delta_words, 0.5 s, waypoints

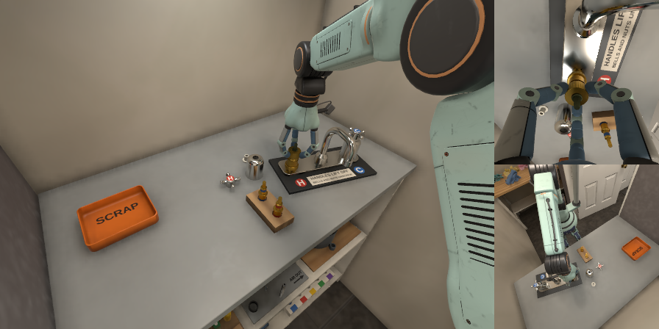R 157 412 560, 0 100 0, -7 0 -100, 30, tips 0 -23 146, 20 12 146, -20 13 147. Base. Camera 490, 3 64 77, 100 -5 0

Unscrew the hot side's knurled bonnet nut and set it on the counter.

R up 19 tipaway 0 close 15t500511496i486491493m514490493
